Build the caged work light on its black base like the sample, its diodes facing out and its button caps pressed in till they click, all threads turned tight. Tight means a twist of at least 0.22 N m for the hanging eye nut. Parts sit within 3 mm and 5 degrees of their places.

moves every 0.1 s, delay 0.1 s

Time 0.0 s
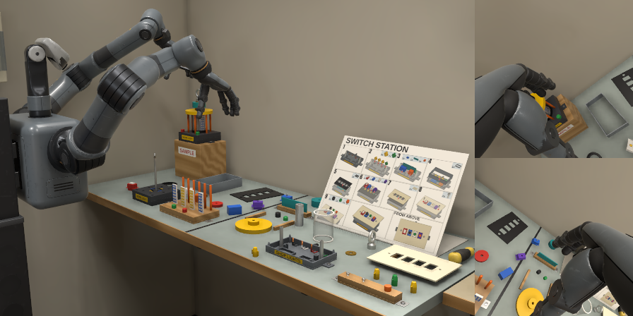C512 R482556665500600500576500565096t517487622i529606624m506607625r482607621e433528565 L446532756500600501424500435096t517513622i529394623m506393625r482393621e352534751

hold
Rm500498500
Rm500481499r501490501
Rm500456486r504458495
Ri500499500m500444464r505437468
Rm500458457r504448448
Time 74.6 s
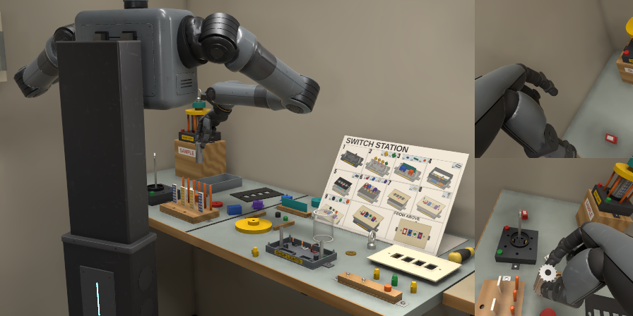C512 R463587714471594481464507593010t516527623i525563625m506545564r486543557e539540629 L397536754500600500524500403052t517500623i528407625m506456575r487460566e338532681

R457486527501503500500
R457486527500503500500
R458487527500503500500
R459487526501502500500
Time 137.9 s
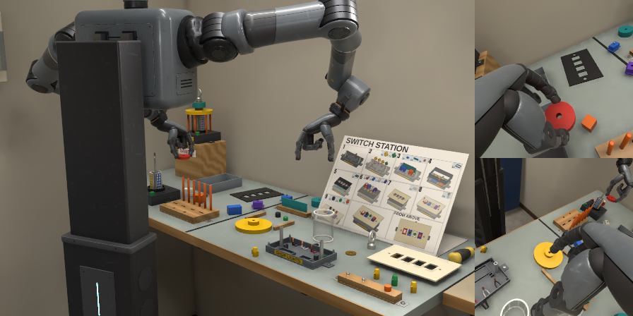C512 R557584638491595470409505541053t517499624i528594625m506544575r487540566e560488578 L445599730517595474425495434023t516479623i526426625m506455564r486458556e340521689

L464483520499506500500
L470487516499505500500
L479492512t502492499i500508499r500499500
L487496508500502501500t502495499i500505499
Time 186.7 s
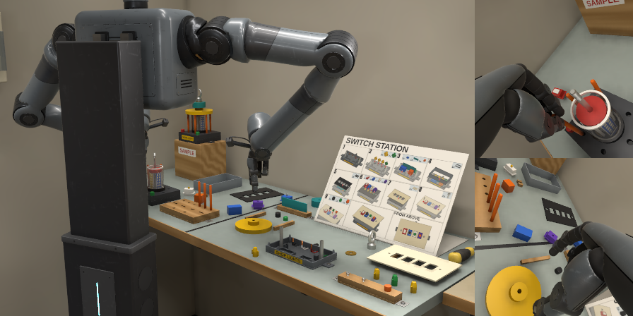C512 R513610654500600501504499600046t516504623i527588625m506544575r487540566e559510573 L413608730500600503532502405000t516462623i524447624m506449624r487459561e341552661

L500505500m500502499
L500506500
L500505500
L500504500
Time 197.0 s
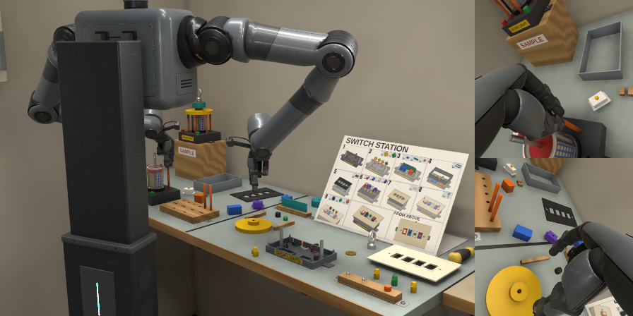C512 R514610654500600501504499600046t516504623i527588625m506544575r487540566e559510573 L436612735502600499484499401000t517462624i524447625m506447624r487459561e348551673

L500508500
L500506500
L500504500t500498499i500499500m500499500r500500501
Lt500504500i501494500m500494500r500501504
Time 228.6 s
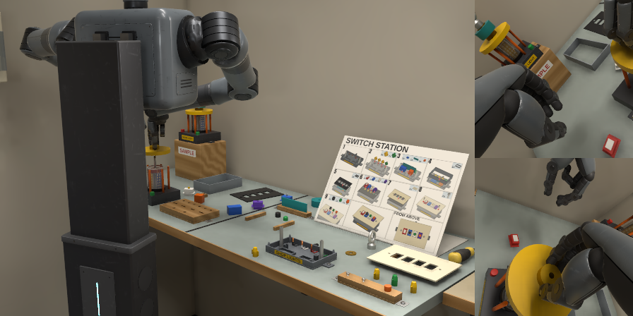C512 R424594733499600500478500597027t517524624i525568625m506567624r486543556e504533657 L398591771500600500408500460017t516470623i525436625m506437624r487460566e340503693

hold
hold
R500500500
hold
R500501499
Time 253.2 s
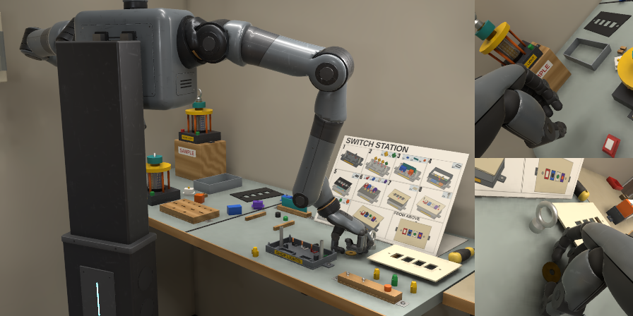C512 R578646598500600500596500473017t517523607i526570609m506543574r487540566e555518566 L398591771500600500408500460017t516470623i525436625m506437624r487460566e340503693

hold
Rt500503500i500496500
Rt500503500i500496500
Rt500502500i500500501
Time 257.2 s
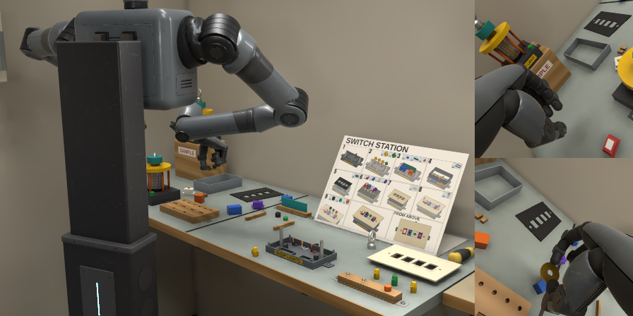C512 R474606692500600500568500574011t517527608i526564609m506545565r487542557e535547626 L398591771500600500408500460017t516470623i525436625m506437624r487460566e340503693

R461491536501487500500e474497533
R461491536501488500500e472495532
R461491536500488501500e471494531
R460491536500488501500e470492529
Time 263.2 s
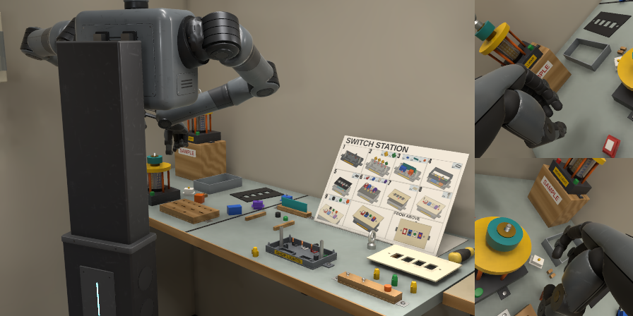C512 R444599716495600502530500595024t518519607i527575609m506543575r487540567e520530653 L398591771500600500408500460017t516470623i525436625m506437624r487460566e340503693

hold
R500500500500500500500
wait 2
Rt499498504i500503506
Rt499490512i501512514
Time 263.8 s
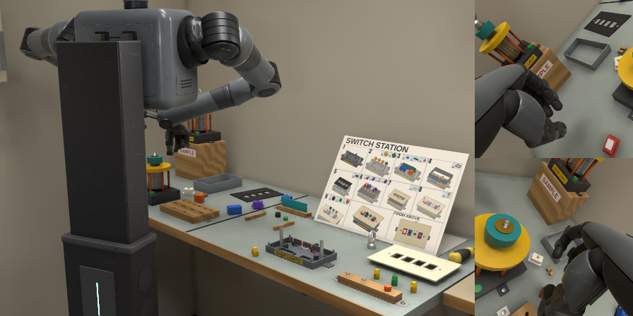C512 R445599716495600502530500595024t518519608i527575609m506543575r487540567e520530653 L398591771500600500408500460017t516470623i525436625m506437624r487460566e340503693

Rt499479515i502523515
Rt500474510i502525508
Rt500479503
Ri501507499
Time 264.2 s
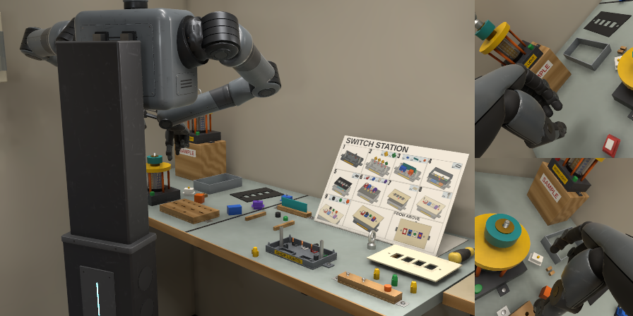C512 R444599716495600502530500595061t517495623i529602625m506543575r487540567e520530653 L398591771500600500408500460017t516470623i525436625m506437624r487460566e340503693

Rt500495499
hold
Rt500501500i500499500
R507501495500503501500t500507501i499493501
R516502488500506501500t500511501i499489501e513500492
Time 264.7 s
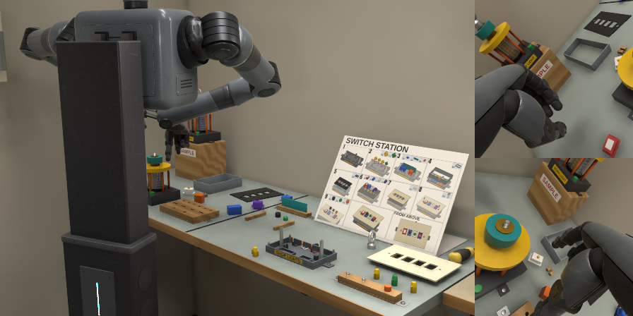C512 R445599715495600502532500595066t517490623i529603624m506543575r487540567e521530652 L398591771500600500408500460017t516470623i525436625m506437624r487460566e340503693

R528505479500509501500t500513501i499486501e522502485
R538507471500513502500t500514500i499487500e529505477
R543507467501515502500t500514500i499488500e532506472
R544507467501515502500t500514500i499489500e531504469
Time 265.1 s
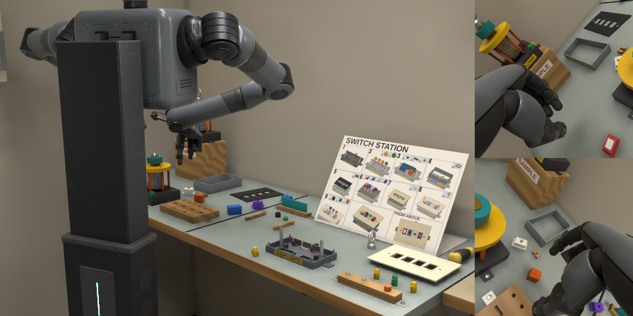C512 R461601704492600504548500588041t517507623i527586625m506543575r487540567e533532643 L398591771500600500408500460017t516470623i525436625m506437624r487460566e340503693

R543508467500516502500t500507500i499488500e529502468
R543508467500516502500t500505500i499495500e527501466
R543508467501515502500i500495500e526499463
R543508467501515502500i500498500e524497462
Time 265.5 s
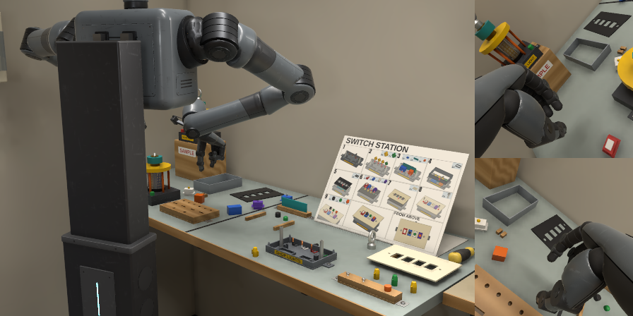C512 R480605690490599507567502574028t517515623i526576625m506543575r487540567e545532628 L398591771500600500408500460017t516470623i525436625m506437624r487460566e340503693

R543508467501515502500t500502500e521495462
R543508467501516502500t500501500i500497500e520492461
R543508467501516502500t500505500i499494499m500500498r500500498e517489461
R542508467501515501500t500500501i500500499m500501500r500501500e515487461
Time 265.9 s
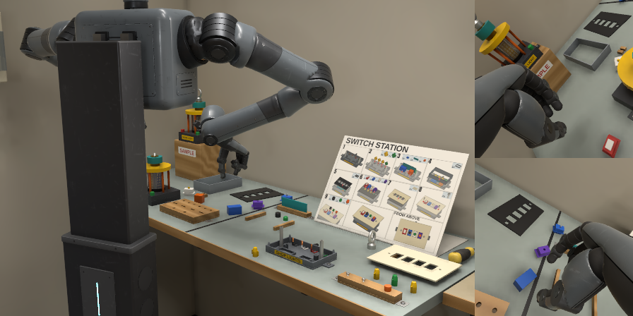C512 R499608676488599512583503556024t517517623i526572625m506543575r487540566e555528610 L398591771500600500408500460017t516470623i525436625m506437624r487460566e340503693

R542508467502515501500t500501500i500502500r500500501e512486462
R542508467502515501500m500500501r500500501e510484463
R543508467502515501500e508481465
R543507467502515501500e506479467
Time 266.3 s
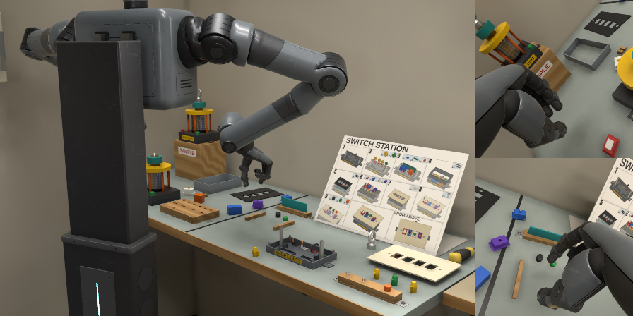C512 R518612661490598518594503535024t517518623i526574625m506544575r487540567e559521593 L398591771500600500408500460017t516470623i525436625m506437624r487460566e340503693

R542507467502515501500e504478469
R542507467502516501500
R543508467502516501500
R542508468502515501500
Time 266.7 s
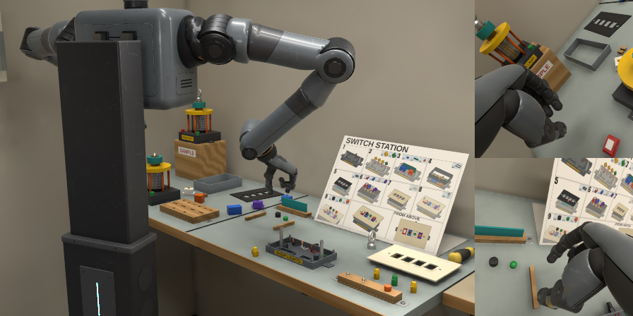C512 R537615647493597523599505512024t517518623i526574625m506544575r487540567e560511580 L398591771500600500408500460017t516470623i525436625m506437624r487460566e340503693

R542507467502515501500
R542507467502515500500
R540507470502514500500e494491479
R536507472502513500500e491499471 Le500500499
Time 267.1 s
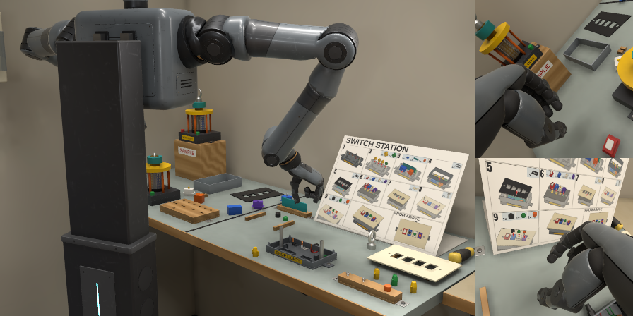C512 R556618633497596527599506490024t517518623i526574625m506544575r487540567e559505571 L398591771500600500408500460017t516470623i525436625m506437624r487460566e340503693

R536507471502513500500e488503468
R537507470502514500500e488503471
R538506470502514499500e487505472
R540506469502514499500e487506475 Le501496501
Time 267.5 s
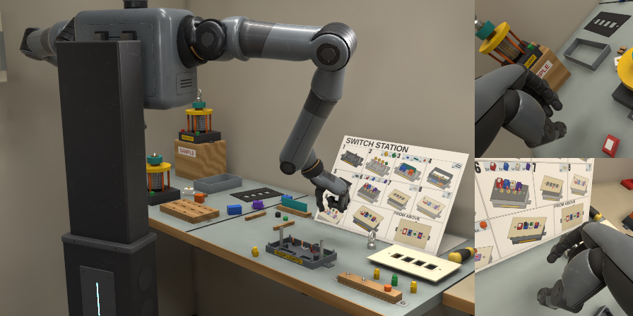C512 R573621621503595531595507470024t517518623i526574625m506544575r487540567e553506558 L398591771500600500408500460017t516470623i525436625m506437624r487460566e340503693

R540507468502515499500e488507479
R536506473502513499500e491508486
R528505478502510499500e494506491
R519503485501507499500e495505493
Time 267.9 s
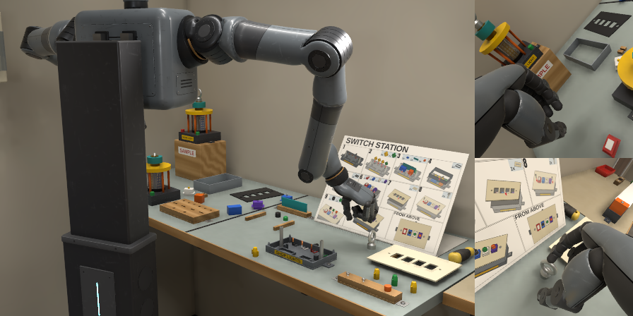C512 R589624609509594532588508453024t517518623i526574625m506544575r487540567e549508551 L398591771500600500408500460017t516470623i525436625m506437624r487460566e340502693

R511502491500505499500
hold
R501500499
hold
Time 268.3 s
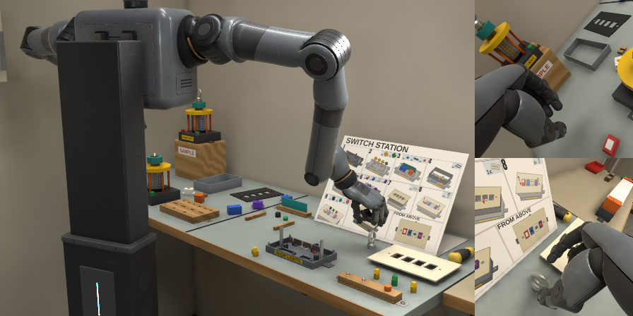C512 R592624606512594532586507449024t517518623i526574625m506544575r487540567e549509550 L398591771500600500408500460017t516470623i525436625m506437624r487460566e340502693

hold
R503507503e496513497
R506514504e491524493
R505520502e488530493
R503523501501499500500e486532494
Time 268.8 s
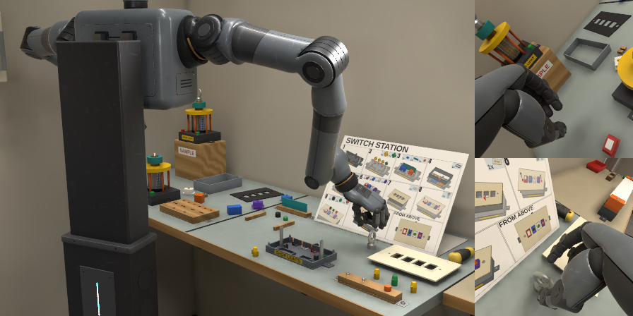C512 R593629607511594532586507449024t517518623i526574625m506544575r487540567e546518548 L398591771500600500408500460017t516470623i525436625m506437624r487460566e340502693

R501525500e485532496
R500524500e484531498
R499519500e486525499
R499512500e491517500
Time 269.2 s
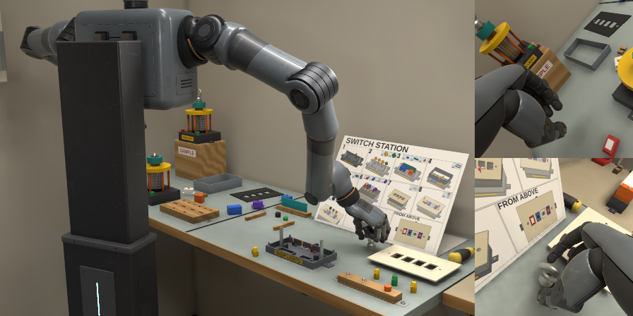C512 R594639608511594533586508450024t517518623i526574625m506544575r487540567e539531547 L398591771500600500408500460017t516470623i525436625m506437624r487460566e340502693

R499506500e495508500
hold
hold
R500501500t500503500i500498500
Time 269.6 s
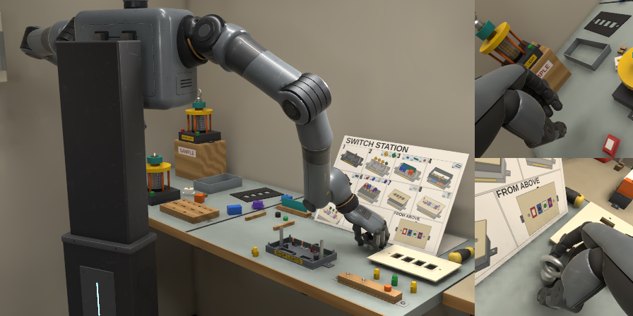C512 R594641608511594533586507450024t517518623i526574625m506544575r487540567e538533547 L398591771500600500408500460017t516470623i525436625m506437624r487460566e340502693

Rt500505500i500495500
Rt500505500
Rt500504500i500495500
Rt500504500i500495500
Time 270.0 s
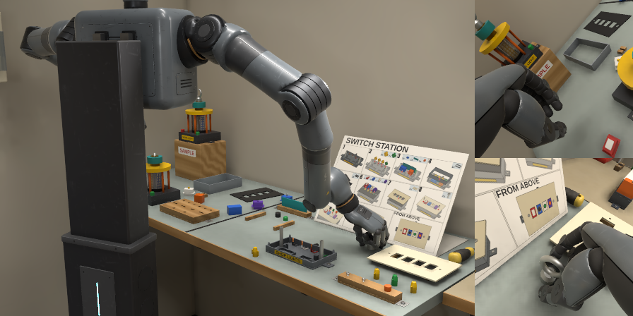C512 R594641608512594533586507449017t517523623i526570625m506544575r487540567e538533547 L398591771500600500408500460017t516470623i525436625m506437624r487460566e340502693

Ri500495500
Rt500504500i500495500
Rt500504500i500495500
Rt500504500i500494500
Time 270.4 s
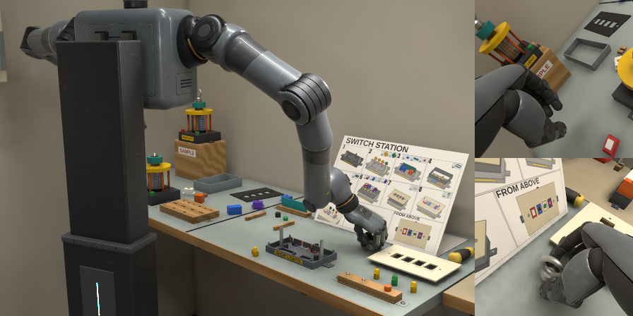C512 R594641608512594533586507449011t517527624i525565625m506544575r487540567e538533547 L398591771500600500408500460017t516470623i525436625m506437624r487460566e340502693

Rt500499500i500494500
Rt500503499i499495498m500500499
Rt501509498i499491497m500500497r500500497
R499499500t501515496i499489495
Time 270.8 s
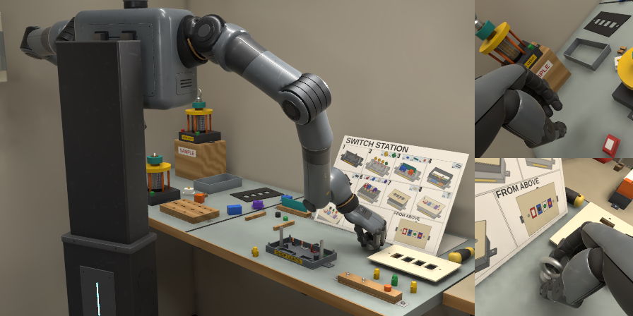C512 R594642608511594533586507449009t517527623i525562625m506544574r487540566e538533547 L398591771500600500408500460017t516470623i525436625m506437624r487460566e340502693

R500490500m500500497r500500497e499496495
R501479500t502512497i499490497m500500497r500500497e496492489
R498471502t503507499i500494499m500500497r500500497e493489485
R493468505500498500500t503506499m500500497r500500497e489492484
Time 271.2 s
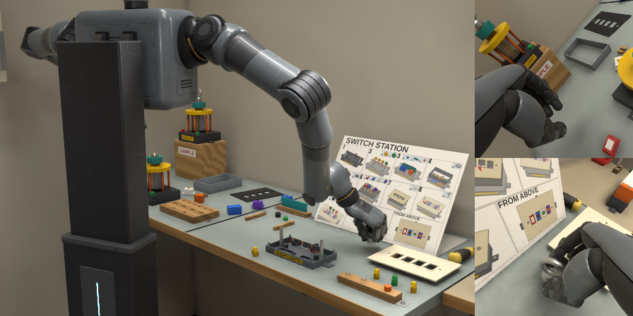C512 R593634608511594533586508450007t515529623i525563625m506544570r487540562e536530543 L398591771500600500408500460017t516470623i525436625m506437624r487460566e340502693

R483474513500494500500t503507499i499492498m500500497r500500497e488497487
R472483522500491500500t502508498i499490497m500500497e494498493
R465488529500489500500t502510497i499489496m500500497r500501498e499500499
R461490532500487500500t502512497i499488496m500500497r500501498e501501501
